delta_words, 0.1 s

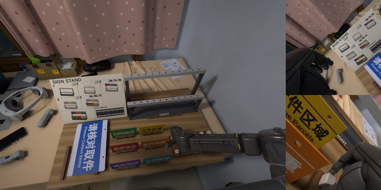R 175 739 301, 10 99 1, -14 1 99, 7, tips 13 24 105, 14 52 106, 6 37 54, -8 34 49, -18 34 44. L -411 240 81, 0 100 0, 14 0 -99, 81, tips 13 10 103, 18 -89 104, 3 -90 105, -11 -90 102, -24 -88 86. Base. Head -8 50. Camera 822, 0 77 64, 100 0 0

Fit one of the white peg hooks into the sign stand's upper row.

R right 1 up 26 away 1 close 7t502512496i501487496m500501499r500501499l500500499 L right 0 tipaway 0
